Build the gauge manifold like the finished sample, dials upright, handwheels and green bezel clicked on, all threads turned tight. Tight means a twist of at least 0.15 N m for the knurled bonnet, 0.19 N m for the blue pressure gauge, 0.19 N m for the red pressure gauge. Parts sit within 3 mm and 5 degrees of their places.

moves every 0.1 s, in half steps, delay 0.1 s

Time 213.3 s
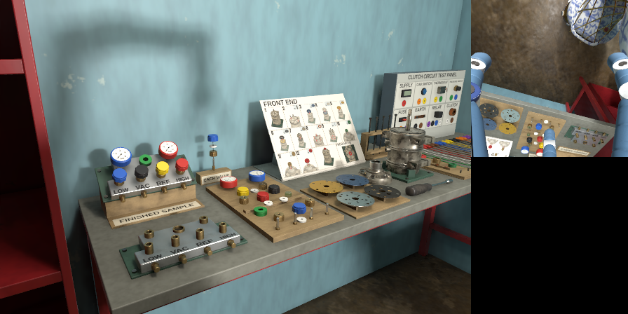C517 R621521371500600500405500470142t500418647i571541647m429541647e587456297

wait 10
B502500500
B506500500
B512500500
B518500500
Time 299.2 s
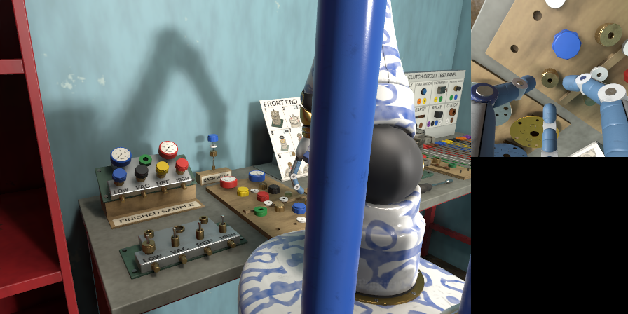C517 R554590472500600500437500577039t500473646i524513646m477514646e557471414

R499546498
R498544499
R500528500
R500514500
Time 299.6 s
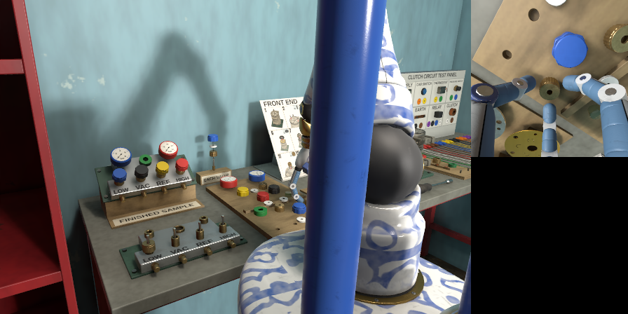C517 R554598472500600500437500578039t500473646i524513646m477514646e557474418

hold
hold
Rt500502500i498499500m502499500
Rt500504500i496498500m504498500
Rt500504500
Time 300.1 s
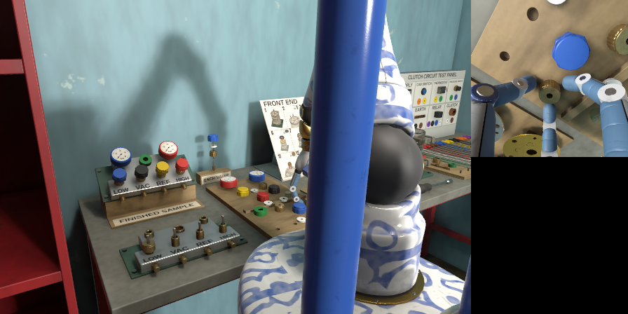C517 R554599472500600500437500577037t500474646i523513646m477513646e557475419

Rt500504500i496498500m504498500
Rt500504500i496498500m504498500
Rt500504500i496498500m504498500
Rt500504500i496498500m504497500
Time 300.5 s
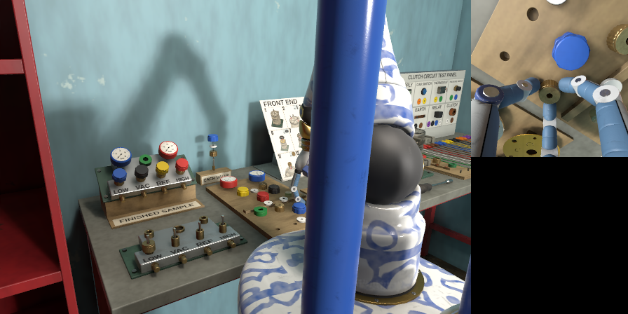C517 R554599472500600500437500577026t500479646i518511646m482511646e557475419

Rt500499500i501500500m504497500
Rt500502499i497498499m503498499
Rt500509497i489494495m510494495
Rt500512495i485492493m512493493
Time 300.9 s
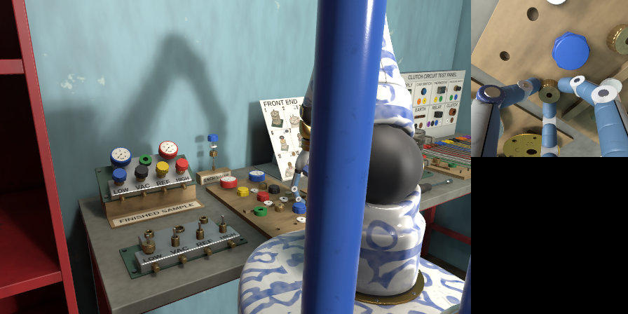C517 R554599472500600500437500577023t500479646i518510647m484509647e557475419

hold
Ri487492493
R500492500i488492493
R499482498500494500500m512493493
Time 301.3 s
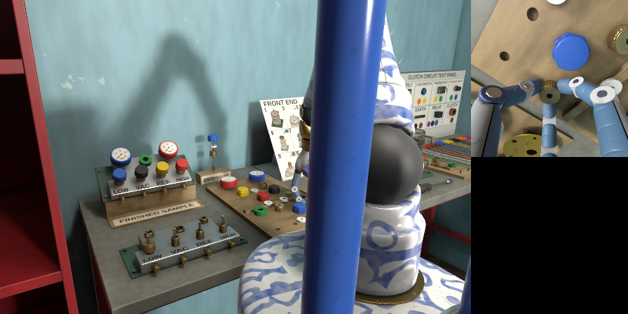C517 R554599472500600500437500577021t500481646i516510646m485509646e557475419

R488468492500472500500
R472458482499446502500
R449456466499420502500i487491493m513493493
R428460452500404500500t500512495i485490492m515492492
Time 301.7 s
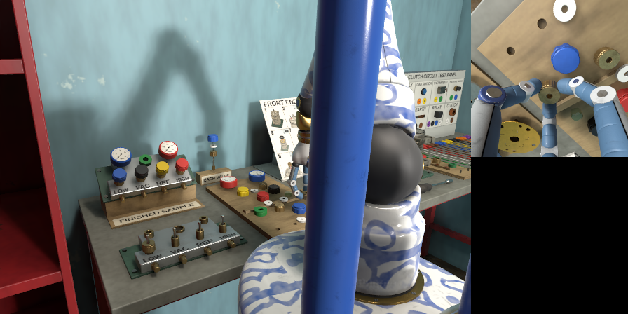C517 R549592469500600500417500556021t500481646i516510646m485509646e558472415

R416468444500396500500t500513494i483489491m516491491
R412474443498394501500t500514493i482489490m517491490
R410478441498392501500
R409482438499394502500i483489490
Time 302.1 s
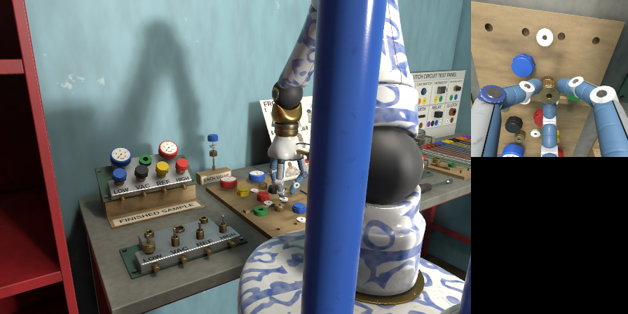C517 R531585457500600500402500481021t500481646i516509646m485509646e555465406

R408486440499394502500
R410488441499394502500
R410488441499394502500
R409490438498394499500
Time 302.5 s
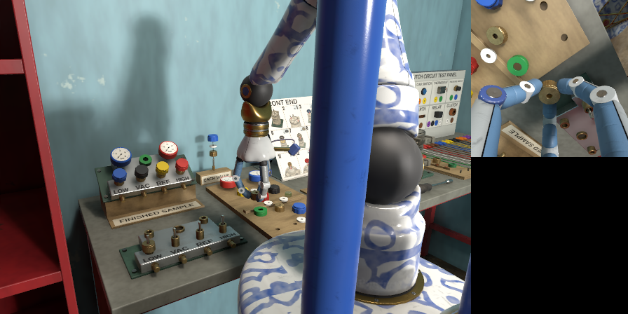C517 R512582443500600501446501416020t500481646i516509646m485509646e552463401

R408494440498394499500
R408496442499394502500
R409496438499394502500
R409498438499394502500
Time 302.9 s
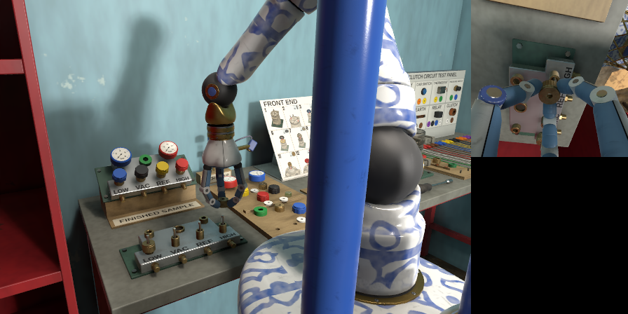C517 R492581430501600501524501403020t500481646i516509646m485509646e547464403

R412502441498394501500
R421504448498398501500
R435504458499412502500
R453504469499434502500
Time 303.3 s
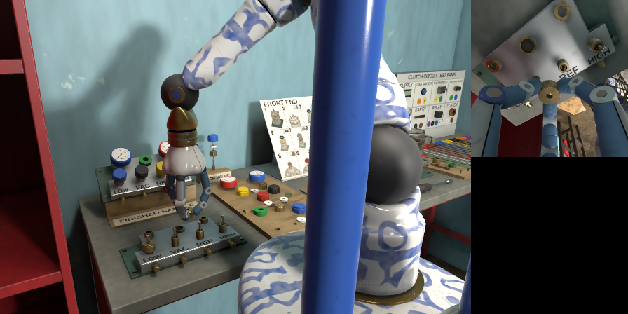C517 R474581418501600500586500448020t500481646i516509646m485509646e540470412

R476502483499462502500
hold
hold
hold
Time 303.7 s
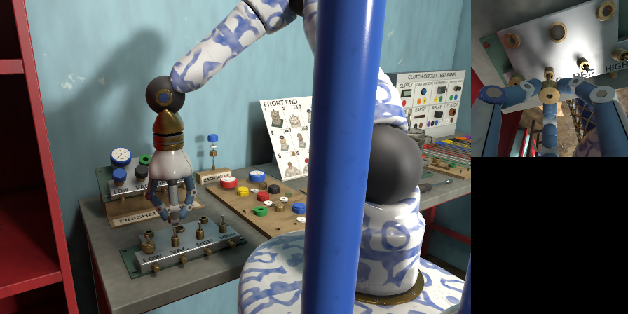C517 R469582415500600500596500470020t500481646i516509646m485509646e536474416

hold
hold
R500516500500492500500
R498534499500482500500
R500538500500478500500
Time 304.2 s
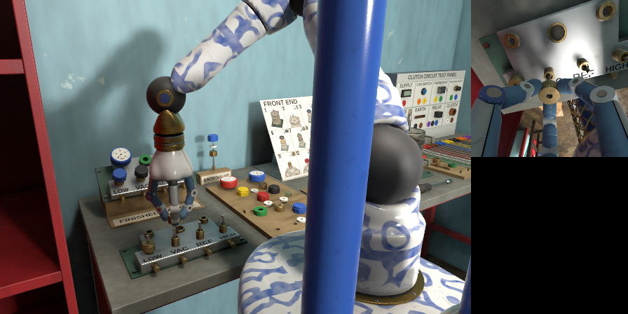C517 R469583415500600500596500472020t500481646i516509646m485509646e536474416

R501532498500478500500
R501522498500486500500
R500514500
R500508500
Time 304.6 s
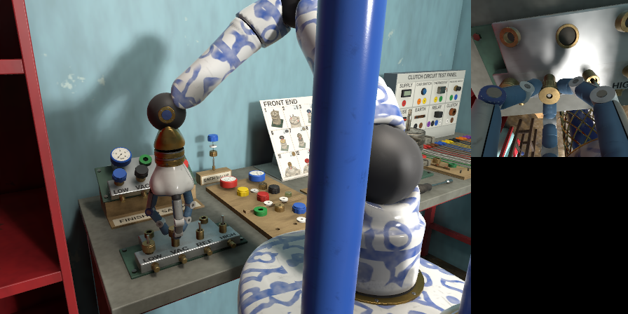C517 R469590414500600500599500486020t500481646i516509646m485509646e533478420

R500504500
R500502500
hold
hold
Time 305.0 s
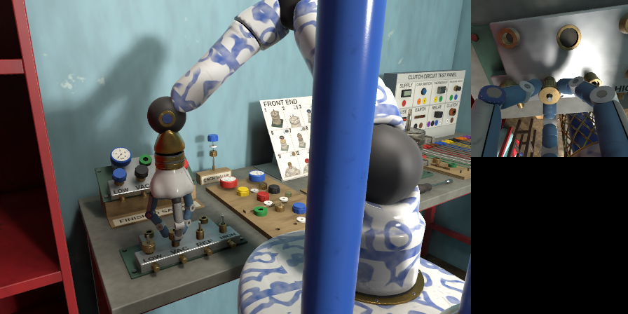C517 R469592415500600500599500486020t500481646i516509646m485509646e532479421

R500506500
R500512500
R500512500
R502508501500506500500
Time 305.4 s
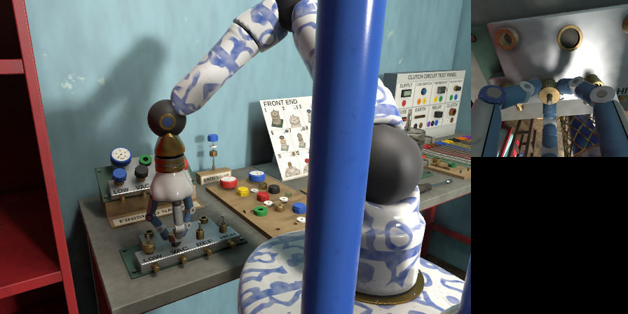C517 R469593415500600500599500486020t500481646i516509646m485509646e532480421

R500504500500540500500
R500502500500578500500
R500502500500604500500
R502502501500616500500
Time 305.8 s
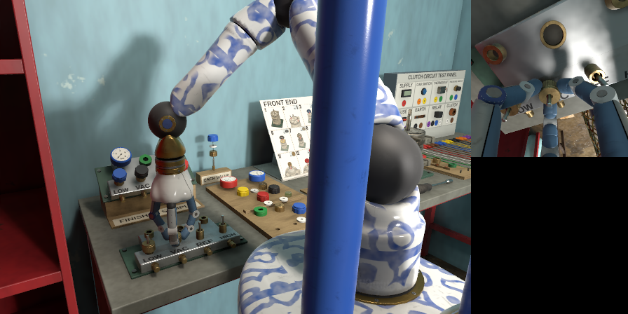C517 R469594415500600500586500449020t500482646i516509646m485509646e530478419

R502502501501618498500
R502502501501620498500
R502502501500620500500
R502502499500622500500
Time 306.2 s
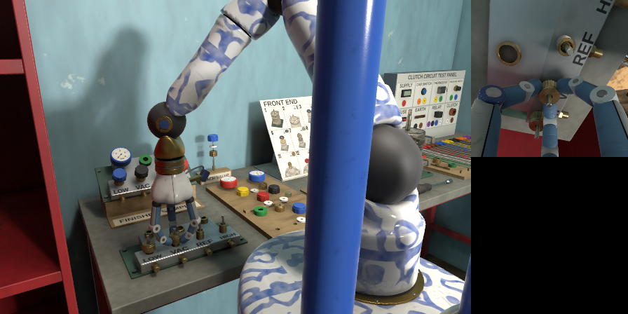C517 R469594415500600500516500401020t500481646i516509646m485509646e525473411

R502502499500620500500
R502502501500620500500
R502502499499620498500
R502502499498620499500
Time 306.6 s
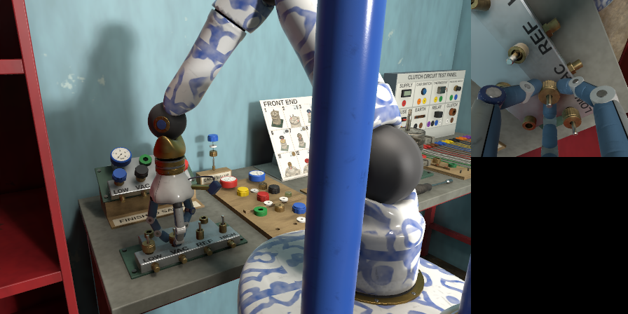C517 R468594415499600500434500425020t500481646i516509646m485509646e521470404

R502502499500622500500
R504502499501620498500
R502502499501620498500
R502502499500620500500i483488489m516489491
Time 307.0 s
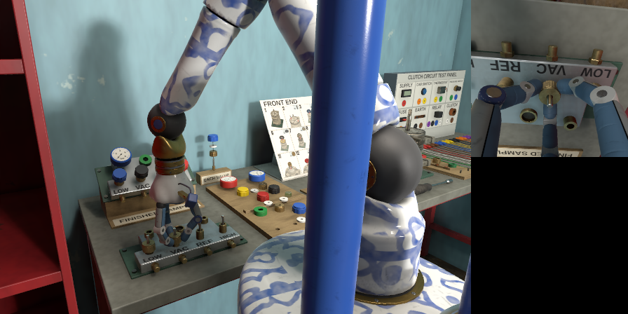C517 R469594415500600500400500505020t500482645i516509646m485510646e517469397

R502502499500622500500
R502502499500620500500
R502502499500620500500
R502500501501618498500
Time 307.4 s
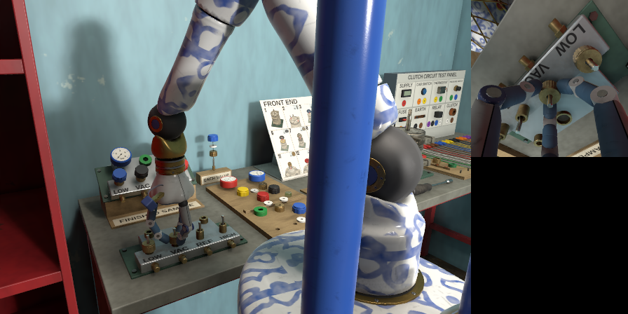C517 R469594415499600500442500581020t500482645i516509646m485509646e513468391

R502500501501620498500
R502502499502620501500i481489489
R502500501502618501500
R502500501502618501500
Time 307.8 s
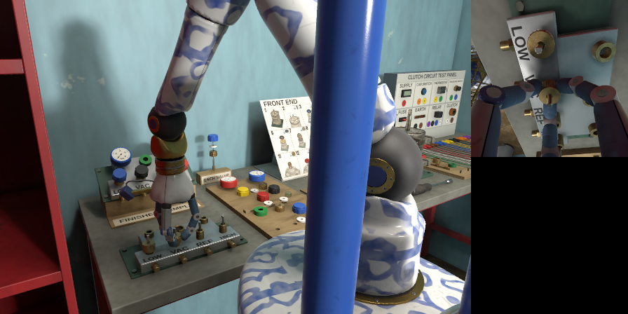C517 R469594415500600500528500596020t500481646i517509646m485509646e510468385

R502500501502618501500
R502500501502620501500
R502500501500618500500
R502500501500618500500i482490490
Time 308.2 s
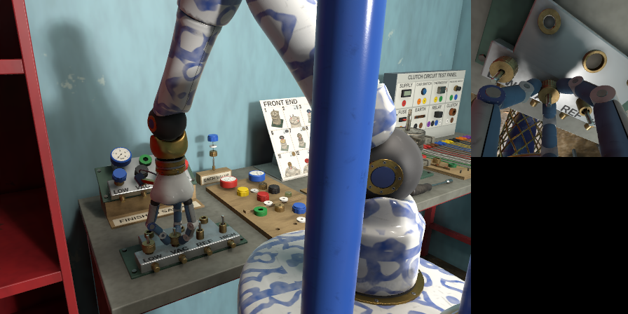C517 R469594414499600500592501539020t500481646i516508646m485508646e506469379

R501500502502608499500
R501500502502596499500
R501500502502558501500
hold
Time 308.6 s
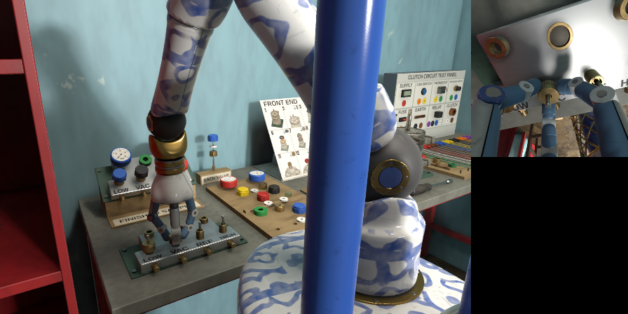C517 R469594414500600500594500466020t500481646i515509646m484508646e502470373

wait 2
Rt500508497i492495496m509496496
Rt500499500i499500500m501500500
Ri501500500m499500500
Rt500499500i501501500m499501500
Rt500499500i502501500m499501500
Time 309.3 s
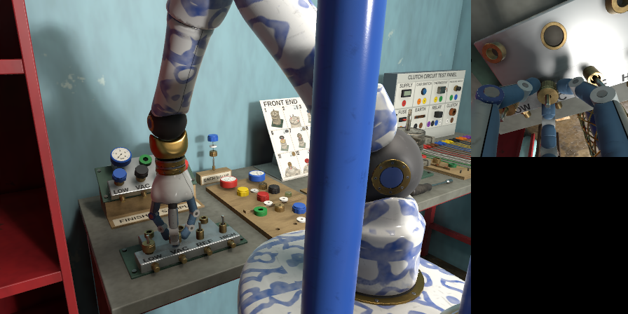C517 R469594414500600500593501462024t500479646i516509646m482509647e502470372

Rt500498500i503501500
Rm499501499
hold
Rt500501500
hold
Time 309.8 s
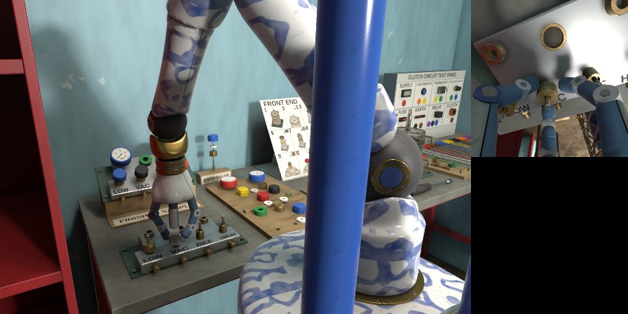C517 R469594415500600500593500463029t500476646i519510646m480510646e502470373

R500498500498480499500t500500499i501501500m499501501
R500498500498442499500t500499500m499502501
R500498500498412499500i501501500
R501500498500396500500i501501500
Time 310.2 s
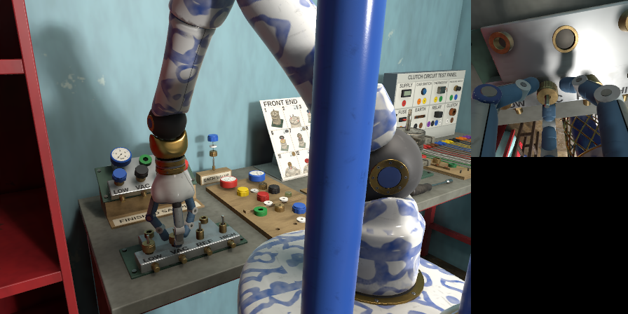C517 R469594415500600500600500491030t500477646i520511646m480511646e503470374

R501500498500390500500t500499500
R500500500498390499500
R499500502498390499500
R500500500498388499500
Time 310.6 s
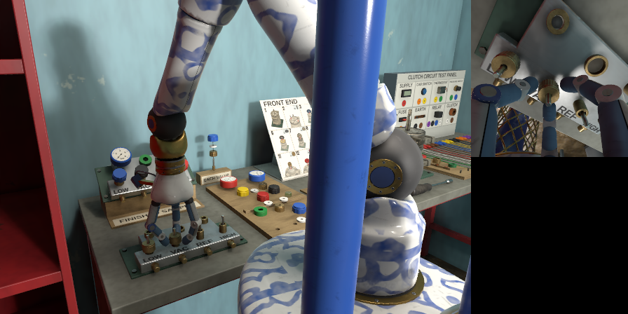C517 R469594415500600500574500567032t500476646i520512646m479512647e506469380

R501500498498388499500
R500500500498386499500
R500500500498388499500
R500498500500386500500
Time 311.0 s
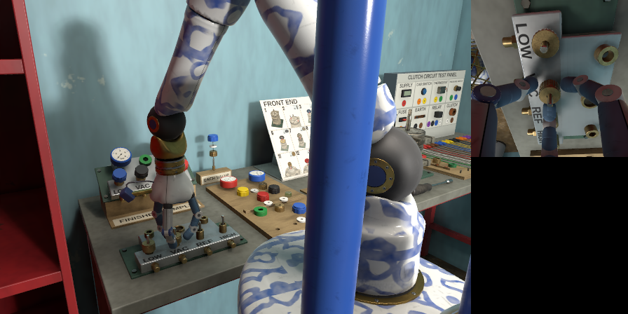C517 R469594415500600500499500600032t500476646i520512646m479512647e510468386

R500498500499388502500
R500500500498390499500
R500500500498388499500
R500500500498388499500
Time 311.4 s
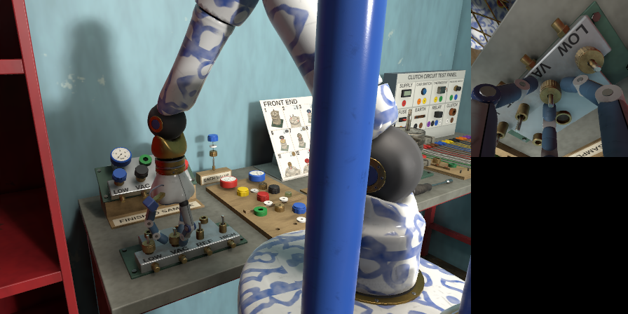C517 R469594415500600500424500565032t500476646i520512646m479512647e513468391

R502500501498388499500
R500500500500388500500
R501500498500388500500
R501500498498388499500
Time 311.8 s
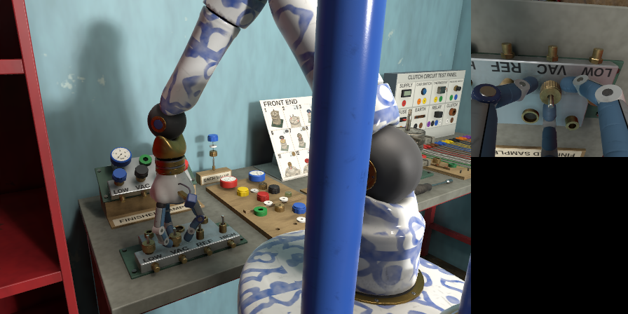C517 R469594415500600500401500486032t500476646i520512646m479512647e517469397

R500500500498386499500
R500500500499388502500
R498500499499388502500
R500498500500388500500
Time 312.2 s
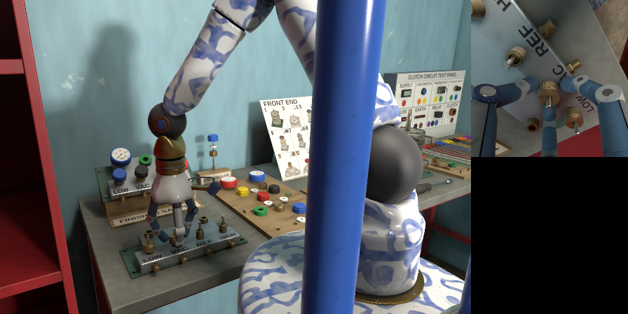C517 R469594414500600500445500416032t500476646i520512646m479512647e521470403

R500500500500388500500
R500500500500388500500
R500500500500390500500
R500500500500388500500
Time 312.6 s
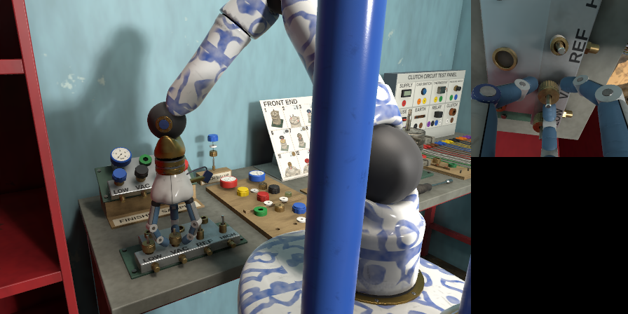C517 R469594415500600500526500404032t500476646i520512646m479512647e525473410

R500500500500388500500
R500500500499388502500
R500500500499392502500
R500500500500402500500
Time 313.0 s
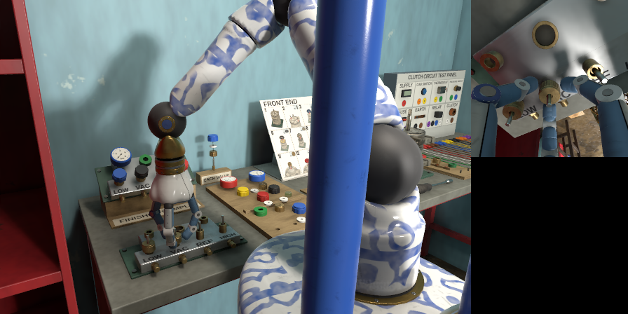C517 R469594415500600500590500456032t500476646i520512646m479512647e529477418

R500500500500428500500
R500500500500466500500
hold
hold
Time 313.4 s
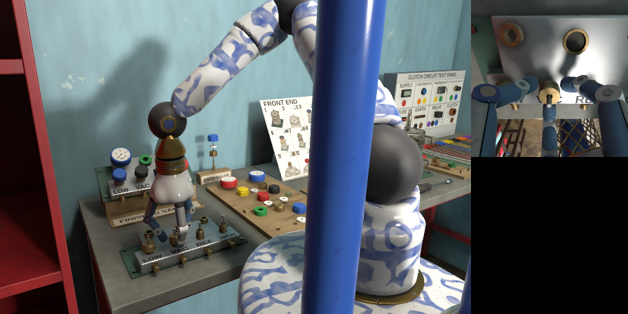C517 R469594415500600500600500498032t500476646i520512646m479512647e532481423

Rt500502500i499499500m502499500
Rt500504500i497498500m504498500
Ri497498501
Rt500504501i497498501m504497500
Rt500504500i496498500m504497500
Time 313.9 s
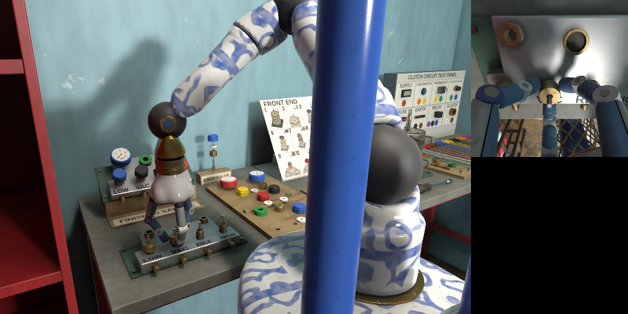C517 R469594415500600500600500497026t500479646i518511647m482510647e532481423

Rt500501500i498499499m501499499
Rt500508496i489494494m511494494
Rt500515492i479488488m521488487
R501500498500506500500t500521488i474485482m527485482
R501498498500540500500t500520489i475485483m526485483
R500498500500578500500t500514493i481490489m518489489
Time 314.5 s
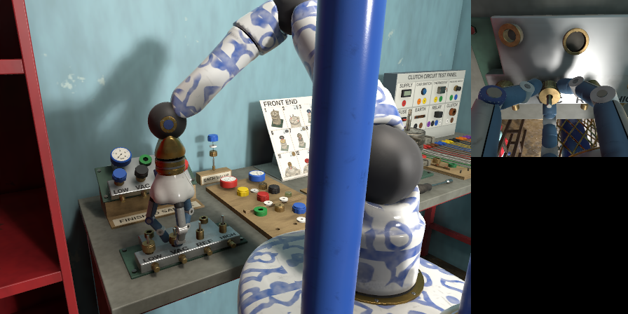C517 R469594415500600500600500495021t500482646i516509646m485509646e532481422

R500498500500602500500m518489489
R500498500500612500500t500516492i478488487m521487487
R500498500500618500500t500518491i476487485m523486485
R502498501500618500500t500519490i475486484m525486484
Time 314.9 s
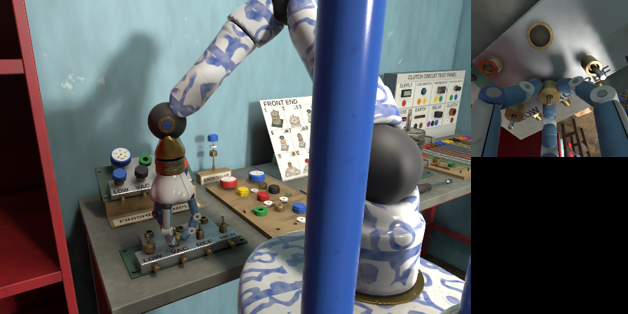C517 R469594415500600500573500432021t500481646i516509646m485509646e528476416

R502498499500618500500
R502498499501618498500
R502500501501616498500
R502500501500616500500
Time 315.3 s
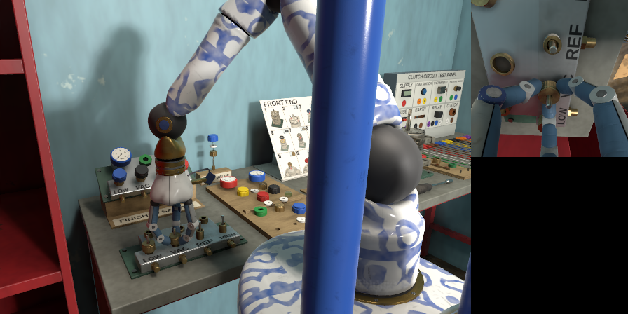C517 R469594415500600500493500400020t500481646i516509646m484509646e524472408

R502498499500618500500
R502500499500618500500
R502500499500618500500
R502500499501618498500
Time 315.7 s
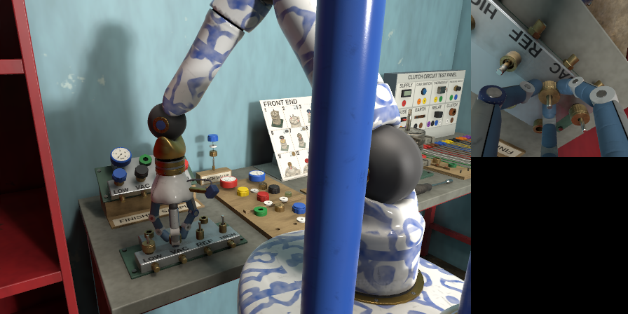C517 R469594415499600500418500443020t500482646i515509646m484509646e519470401

R502500501499618498500
R502500501500618500500
R502500499500618500500
R502500499500616500500
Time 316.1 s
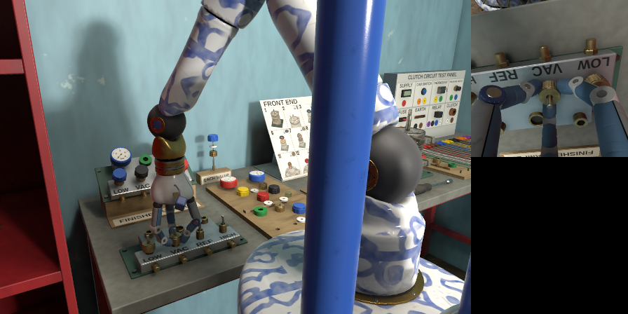C517 R468594415500600500404500528020t500482646i516509646m485509646e515469395

R502500499501616498500
R504500499501618498500
R502500501500620500500
R502500501502616501500
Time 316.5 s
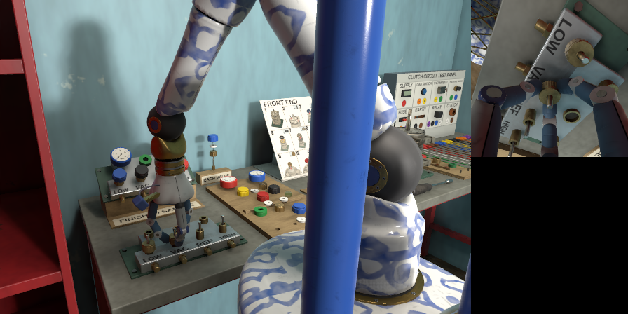C517 R468594415500600500461500592020t500482646i516509646m485509646e512468389

R502500499502616501500
R502500501500618500500
R502500501500618500500
R502500501501618498500
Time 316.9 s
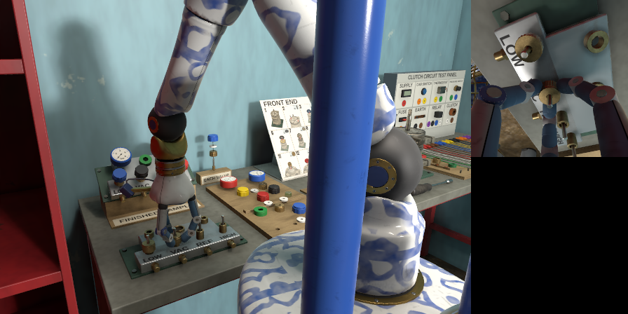C517 R468594414499600500546500589020t500482646i516509646m485509646e508468383

R502500501502618499500
R502500501502618501500
R504500501502608501500
R504500501502594501500
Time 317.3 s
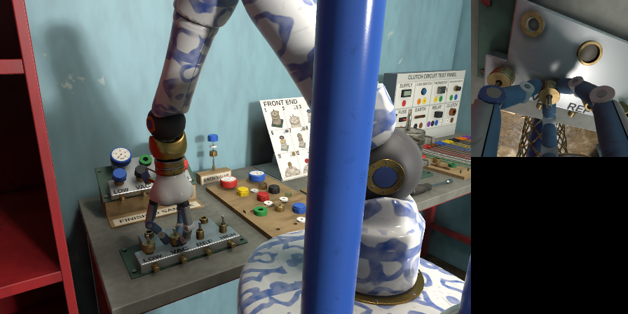C517 R468594414500600500598500519020t500481646i516509646m485508646e504469377

R502500501500556500500
R501500502500520500500
hold
hold
